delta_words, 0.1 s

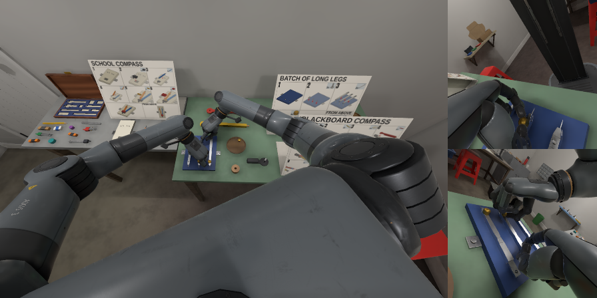R -74 675 440, -12 99 -7, -84 -14 -52, 0, tips 35 77 94, 29 110 121, 6 40 65, -13 38 59. L -117 673 298, 0 100 0, -82 0 58, 2, tips 17 -33 107, 25 -58 109, 6 -45 64, -14 -43 57. Base. Head -24 61. Camera 696, 0 88 48, 100 0 0

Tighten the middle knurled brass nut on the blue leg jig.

R right 1 down 2 tipaway 0t500500500i500498501m500499500r500500500 L right 1 near 1 cw 18 close 2t501494498i500506497m500500500r500500500 B500500500
